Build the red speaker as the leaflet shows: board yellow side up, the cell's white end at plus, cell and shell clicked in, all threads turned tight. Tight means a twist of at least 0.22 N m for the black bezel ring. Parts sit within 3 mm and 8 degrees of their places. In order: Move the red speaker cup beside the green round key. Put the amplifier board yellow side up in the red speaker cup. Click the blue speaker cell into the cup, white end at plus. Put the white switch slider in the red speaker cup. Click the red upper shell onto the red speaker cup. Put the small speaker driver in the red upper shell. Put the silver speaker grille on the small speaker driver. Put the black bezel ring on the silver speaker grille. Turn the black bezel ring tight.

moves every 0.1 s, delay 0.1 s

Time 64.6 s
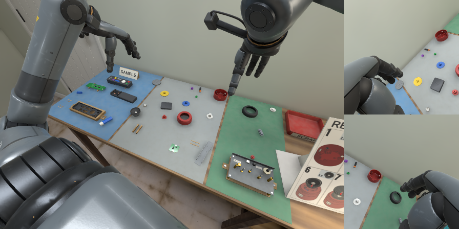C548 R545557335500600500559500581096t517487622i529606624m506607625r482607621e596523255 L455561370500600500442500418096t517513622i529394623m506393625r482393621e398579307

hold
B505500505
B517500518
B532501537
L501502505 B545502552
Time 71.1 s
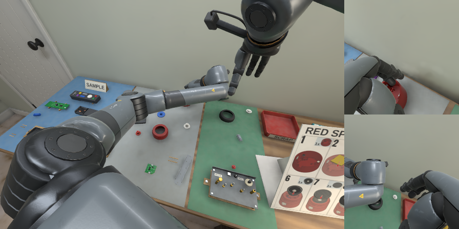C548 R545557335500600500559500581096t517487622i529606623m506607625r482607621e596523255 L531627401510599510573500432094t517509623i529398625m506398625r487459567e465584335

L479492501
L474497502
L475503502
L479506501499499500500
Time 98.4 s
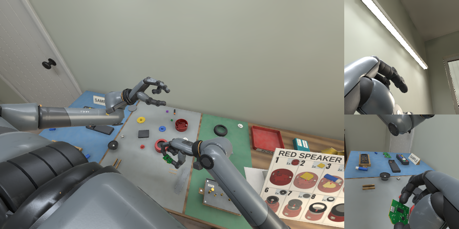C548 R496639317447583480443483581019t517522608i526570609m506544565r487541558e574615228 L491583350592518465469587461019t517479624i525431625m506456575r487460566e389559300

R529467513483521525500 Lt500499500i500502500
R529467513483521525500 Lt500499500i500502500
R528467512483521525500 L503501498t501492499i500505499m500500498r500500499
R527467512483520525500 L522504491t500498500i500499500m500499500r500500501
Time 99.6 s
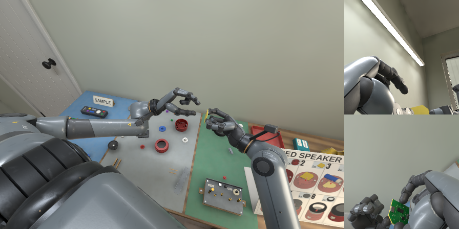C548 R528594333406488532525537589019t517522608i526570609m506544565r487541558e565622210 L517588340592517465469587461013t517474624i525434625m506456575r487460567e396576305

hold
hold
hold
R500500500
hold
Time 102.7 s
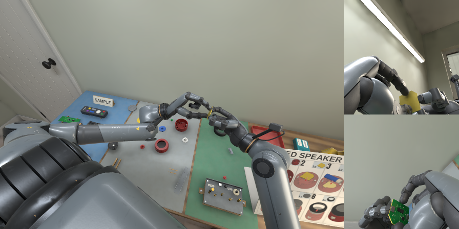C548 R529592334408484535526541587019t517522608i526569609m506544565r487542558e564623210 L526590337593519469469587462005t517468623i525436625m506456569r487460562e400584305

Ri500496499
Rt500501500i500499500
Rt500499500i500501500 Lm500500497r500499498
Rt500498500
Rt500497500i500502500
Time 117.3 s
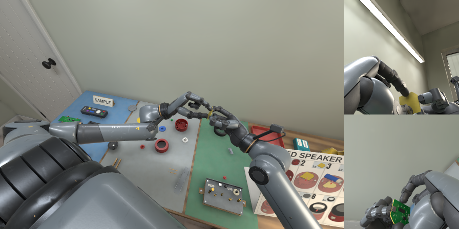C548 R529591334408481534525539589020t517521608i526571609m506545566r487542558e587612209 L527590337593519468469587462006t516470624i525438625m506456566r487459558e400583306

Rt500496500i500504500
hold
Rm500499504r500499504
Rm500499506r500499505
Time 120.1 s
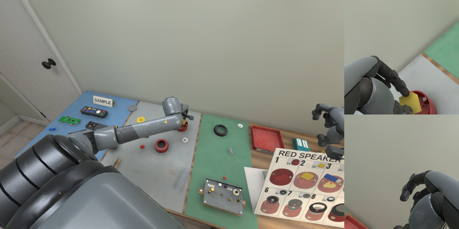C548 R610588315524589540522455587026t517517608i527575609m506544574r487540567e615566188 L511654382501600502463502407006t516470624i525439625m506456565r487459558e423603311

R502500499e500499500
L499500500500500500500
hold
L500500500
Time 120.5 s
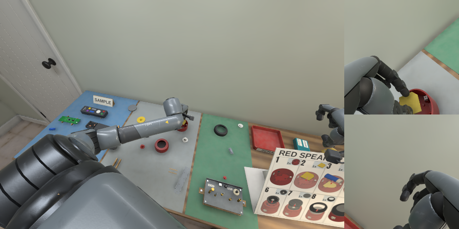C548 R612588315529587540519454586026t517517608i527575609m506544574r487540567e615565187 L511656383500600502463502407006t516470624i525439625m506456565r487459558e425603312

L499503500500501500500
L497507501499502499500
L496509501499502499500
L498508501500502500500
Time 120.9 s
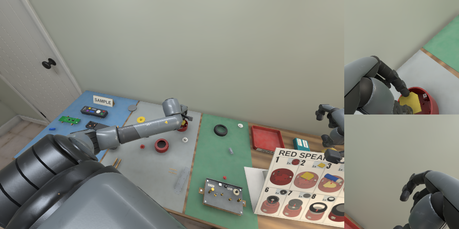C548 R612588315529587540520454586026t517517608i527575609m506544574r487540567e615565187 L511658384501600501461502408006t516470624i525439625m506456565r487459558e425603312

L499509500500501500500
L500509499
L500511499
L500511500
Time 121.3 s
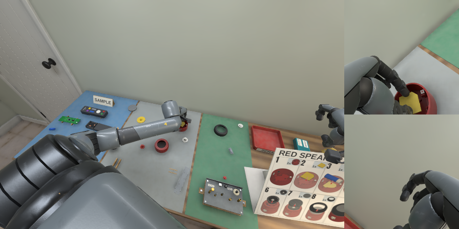C548 R612588315529587540520454586026t517517608i527575609m506544574r487540567e615565187 L510662383501600501460501408006t516470624i525439625m506456565r487459558e425604311

L500511500
L500510500e502500500
L500508500
L500505500
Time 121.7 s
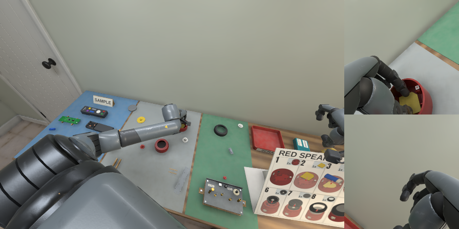C548 R612588315529587540520454586026t517517608i527575609m506544574r487540567e615565187 L510666383501600501460501408006t516470624i525439625m506456565r487459558e426605310

hold
L500501500
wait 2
Lr500499499
Lt501494498i499506498m500500501r500500501
Lt501498499i500502499m500500505r500501505
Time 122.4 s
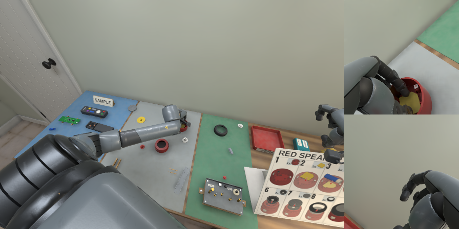C548 R612588315529587540520454586026t517517608i527575609m506544574r487540567e615565187 L510667384501600501460501408006t516470624i525439625m506456565r487458558e426605310

Lt500500499i500498499m500500509r500500507
Lt500501500i500497500m500501508r500501506
Lt500501500i500497500m500500505r500501504
hold
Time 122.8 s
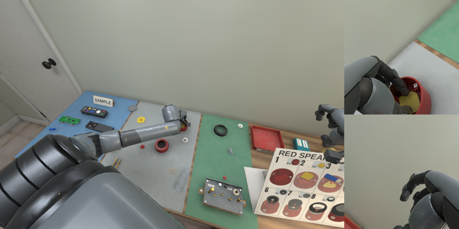C548 R612588315529587540520453586026t517517608i527575609m506544574r487540567e615565187 L510667384501600501460502408006t516470623i525437625m506457574r487459565e426605310

hold
L500499500i500498500
L500494500t501502500
L500488500
L500482500t501500500
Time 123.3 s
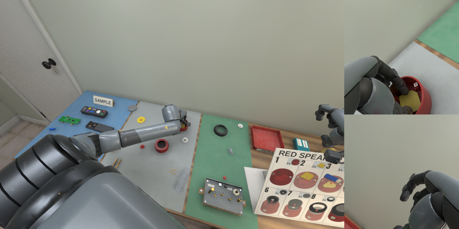C548 R612588315529587540520454586026t517517608i527575609m506544574r487540567e615565187 L510667383501600501460502408008t517471623i525435625m506456575r487460566e426605310

L500478500t500499500i500501500
L500480500
L500485500
L500492500
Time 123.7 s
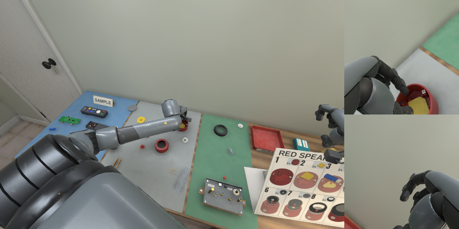C548 R612588315529587540520453586026t517517608i527575609m506544574r487540567e615565187 L510658384501600501460502408008t517471623i525436625m506456575r487460566e424603312

hold
hold
hold
L499501500
L496502499499501502500
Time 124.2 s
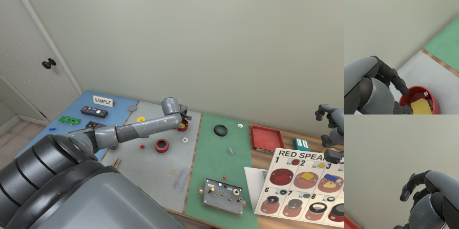C548 R612588315529587540520454586026t517517608i527575609m506544574r487540567e615565187 L510656384501600501460502408008t517471623i525436625m506456575r487460566e424602312

L491504499498502504500e497499500
L486506498498504506500e497500497
L480508497497505508500e496501495
L475509496495507510500e495501495
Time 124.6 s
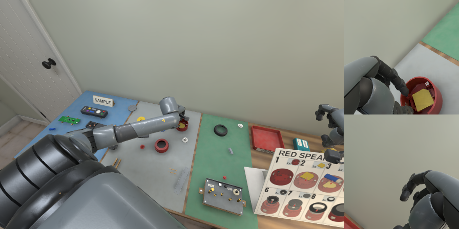C548 R612588315529587540520453586026t517517608i527575609m506544574r487540567e615565187 L505659383494600499456496410008t517471623i525436625m506456575r487460566e423602312

L471511494494509511500e494502494
L467512492492511512500e493501492
L463514488490513513500e492501491
L460512487489516513500e491501491
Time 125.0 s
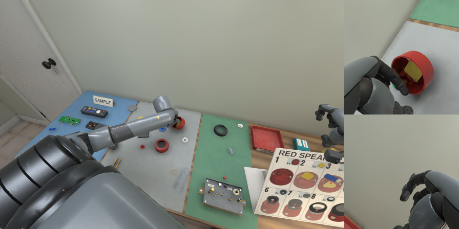C548 R612588315529587540520453586026t517517608i527575609m506544574r487540567e615565187 L491663380477597491446479418008t517471623i525436625m506456575r487460566e420603309

L457511484488518512500e490501490
L456510482487520511500e490500489
L456508479485523510500e490500488
R500500500 L456506477484525507500e490500488
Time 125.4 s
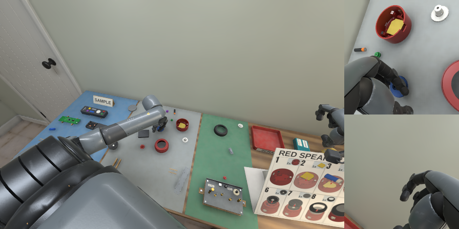C548 R612588315529587540520453586026t517517608i527575609m506544574r487540567e615565187 L472668372457589483432456442008t517471623i525436625m506456575r487460566e415603304

L456505475483526504500e489499487
L454504474483526501500e488498485
L451502473483526497500e486498482
L446501472483524493500i500497501e483497479
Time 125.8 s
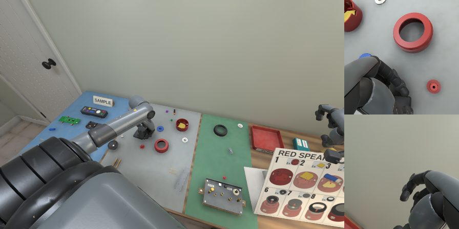C548 R612588315529587540520453586026t517517608i527575609m506544574r487540567e615565187 L452668362447583481419444483007t517471623i525439624m506456575r487460566e410602298

L440498471485521489500i500496501e481494475
L435494470487517485500e478490470
L435489470491514483500e478488469
L438484471495512482500i500501500e479486469
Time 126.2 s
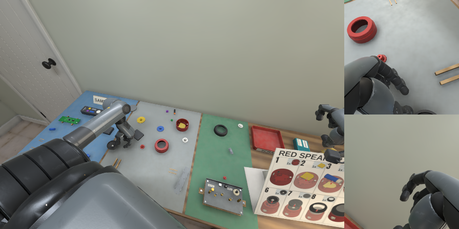C548 R612588315529587540520454586026t517517608i527575609m506544574r487540567e615565187 L427667349457588479410461519008t517470623i525435625m506456575r487460566e402600287

L443479472498512482500e481484470
L446479474501511483500t498507502e483483472
L454477478503510484500t499503501e485482475
L461476481505509486500e488483479
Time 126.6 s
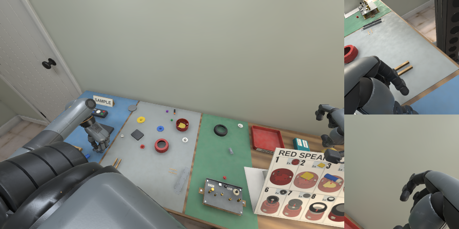C548 R612588315529587540520454586026t517517608i527575609m506544574r487540567e615565187 L404657338479596484408485535008t517471624i525436625m506456575r487460566e393593274

L467476484506508488500e490484481
L473477486507507490500t500499500e492486484
L479480489506507492500e493487487
L484485492505505494500e495490491
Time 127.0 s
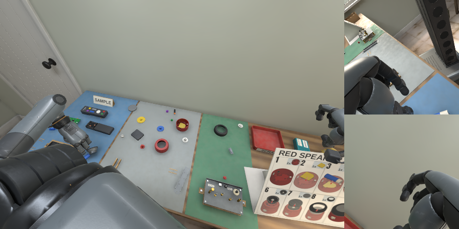C548 R612588315529587540520453586026t517517608i527575609m506544574r487540567e615565187 L391647332495600496411497545008t517471624i525436625m506456575r487460566e388586265

L489490495503503496500e497493495
L494494498501502498500
hold
L500499500500500500500
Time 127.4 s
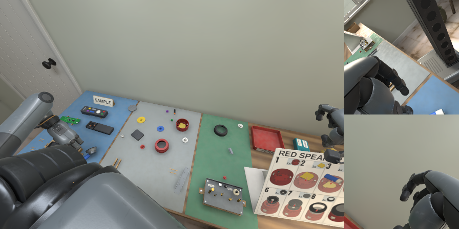C548 R612588315529587540520453586026t517517608i527575609m506544574r487540567e615565187 L388644330500600500413500550008t517471624i525436625m506456575r487460566e387583262

L501500500
hold
L500504500t500503500i500498500
L500519500t500505500i500495500e497495503
L500533500e498497506
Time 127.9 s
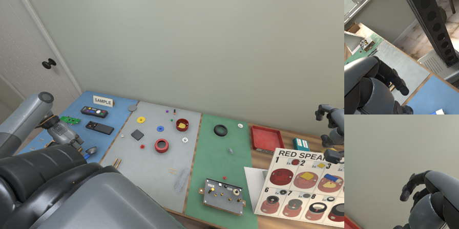C548 R612588315529587540520454586026t517517608i527575609m506544574r487540567e615565187 L388644330500600500413500549008t517471624i525436625m506456575r487460566e387583262

L500535500e502504507
L500528500
L500520500
L500513500
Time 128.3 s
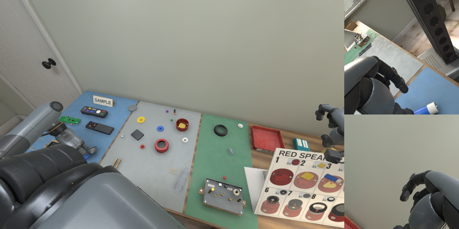C548 R612588315529587540520454586026t517517608i527575609m506544574r487540567e615565187 L388658330500600499413501549015t517476624i525431625m506456575r487460566e388584265

hold
L501501500
hold
hold
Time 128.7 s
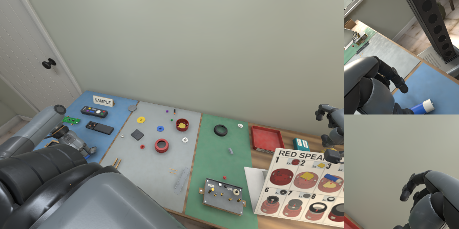C548 R612588315529587540520454586026t517517608i527575609m506544574r487540567e615565187 L388661330500600500413500549015t517476624i525431625m506456575r487460566e388585266

L496505501
L493511502
L494514502
L496514502
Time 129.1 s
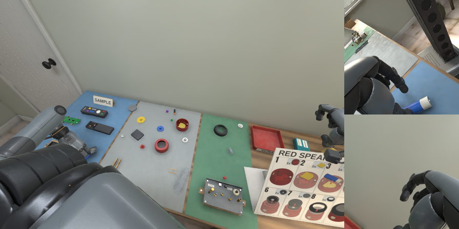C548 R612588315529587540520453586026t517517608i527575609m506544574r487540567e615565187 L386663331500600500413500549015t517476624i525431625m506456575r487460566e389586267

L498511501
L500509500
hold
L500503499t500495500i500503500
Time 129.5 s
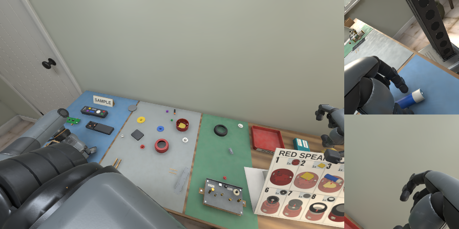C548 R612588315529587540520454586026t517517608i527575609m506544574r487540567e615565187 L385668331500600500413500549015t517476624i525431625m506456575r487460566e390588270

L500503500t500493500i500506500
Lt500492500
Li499506500
L501504499t500492499i499506500
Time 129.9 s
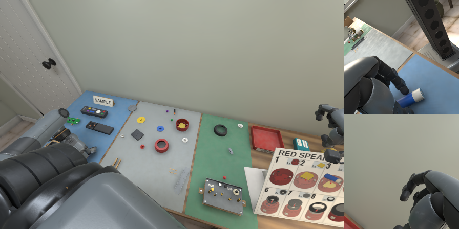C548 R612588315529587540520453586026t517517608i527575609m506544574r487540567e615565187 L385668331499600500413499549011t517474625i525436625m506456575r487460566e390588270

Lt500491499i499506500
Lt500491499i499507500
Lt500494499
Lt501492498i499509497m500500499
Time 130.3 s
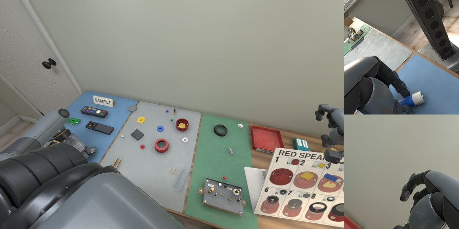C548 R612588315529587540520453586026t517517608i527575609m506544574r487540567e615565187 L385668331499600500413499550005t516470624i525441626m506456575r487460566e390588270

Lt502485495i499515493m500500497r500500498
Lt503479492i498520490r500500497
Lt503479493i498518492m500500497
Lm500500497r500500497
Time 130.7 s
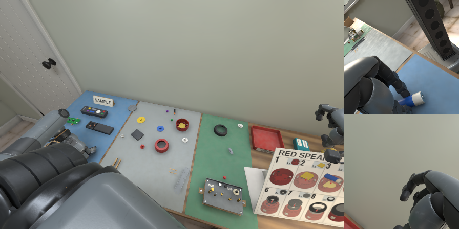C548 R612588315529587540520453586026t517517608i527575609m506544574r487540567e615565187 L385669331500600500413500549003t515470624i524443625m506456572r487460564e390588270

Lm500500497r500500497
Lm500500497
Lt503485496i499514495
Lt501495499i500505499m500500501r500500501
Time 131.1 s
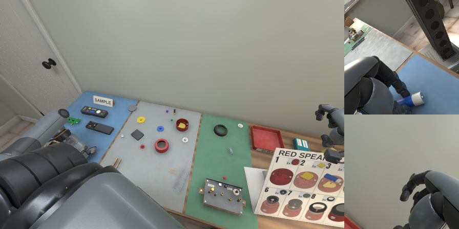C548 R612588315529587540520453586026t517517608i527575609m506544574r487540567e615565187 L385669331500600500413500549003t515469624i524443625m506456569r487460561e390588270

Lt500501500i500499500
Lt500501500
Lt500502500i500498500
Lt500502500i500498500
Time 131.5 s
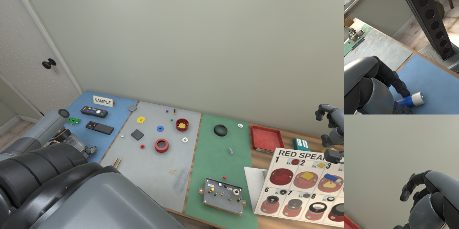C548 R612588315529587540520453586026t517517608i527575609m506544574r487540567e615565187 L385669331500600500413500549006t515471624i525441625m506456570r487460562e390588270

Lt501505500i501493500m500500501r500500501
Lt501507500i501490499m500500503r500500503
Lt502507500i501492500m500500504r500499504
Lt502507500r500499505
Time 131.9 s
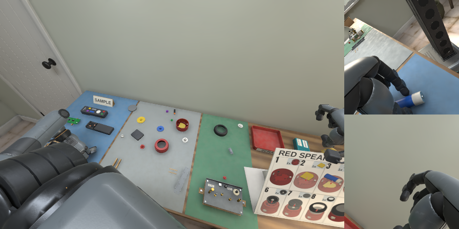C548 R612588315529587540520454586026t517517608i527575609m506544574r487540567e615565187 L385669331500600500413500549011t515473624i525435625m506456571r487460563e390588270

Lt502507500i500499500m500500502r500500504
Lt502508500r500500503
L498499500m500500501r500500501
L498493500t501508501r500500499
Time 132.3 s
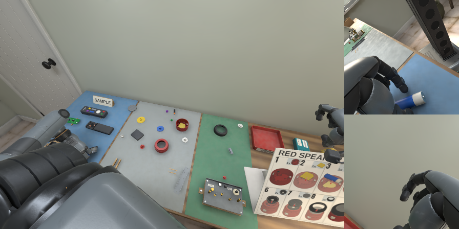C548 R612588315529587540520454586026t517517608i527575609m506544574r487540567e615565187 L386669331500600500413500550015t517475623i526431625m506456574r487460568e390588270

L498487500t501508501
L499485500t500501501
L500487500500501500500t499495500
L501490500t499494500
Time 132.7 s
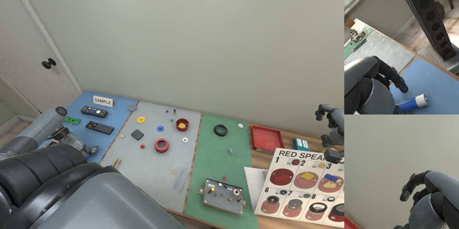C548 R612588315529587540520454586026t517517608i527575609m506544574r487540567e615565187 L385665331500600500413500549022t518482623i526431625m506456575r487460567e389587268

L501494500500500500500
L500497500
Lt500499500
hold
